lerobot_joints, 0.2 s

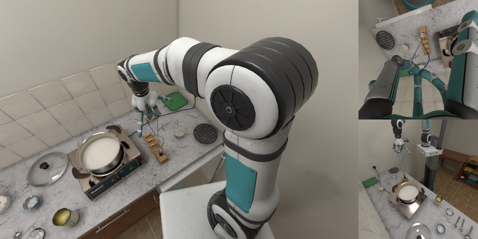R joints -30 10 109 -9 59 -10, 492 215 456, 9 -10 -99, 71 70 -1, 3, tips 0 -9 133, 110 -36 132, 7 7 133, -7 7 133, -107 -35 134. Torso joints 972. Base. Camera 16 175 1001, 61 -11 -79, -18 -98 0
{"j1.pos": -30.2, "j2.pos": 10.1, "j3.pos": 109.1, "j4.pos": -8.7, "j5.pos": 59.4, "j6.pos": -10.0, "grip.pos": 2, "thumb_x.pos": 0.0, "thumb_y.pos": -8.5, "thumb_z.pos": 132.5, "index_x.pos": 110.2, "index_y.pos": -35.6, "index_z.pos": 131.7, "middle_x.pos": 6.6, "middle_y.pos": 7.5, "middle_z.pos": 133.3, "ring_x.pos": -6.5, "ring_y.pos": 7.3, "ring_z.pos": 133.0, "little_x.pos": -107.4, "little_y.pos": -34.7, "little_z.pos": 134.2, "t1.pos": 971.5, "forward.pos": 0.0, "left.pos": 0.0, "turn_left.pos": 0.0}

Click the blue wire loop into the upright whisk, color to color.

{"j1.pos": -30.3, "j2.pos": 10.6, "j3.pos": 109.4, "j4.pos": -8.8, "j5.pos": 58.7, "j6.pos": -10.3, "grip.pos": 0, "thumb_x.pos": 0.0, "thumb_y.pos": -7.1, "thumb_z.pos": 131.5, "index_x.pos": 110.7, "index_y.pos": -35.5, "index_z.pos": 131.3, "middle_x.pos": 4.2, "middle_y.pos": 6.4, "middle_z.pos": 131.4, "ring_x.pos": -4.8, "ring_y.pos": 6.4, "ring_z.pos": 132.0, "little_x.pos": -109.5, "little_y.pos": -36.3, "little_z.pos": 132.4, "t1.pos": 971.5, "forward.pos": 0.0, "left.pos": -0.1, "turn_left.pos": 0.0}
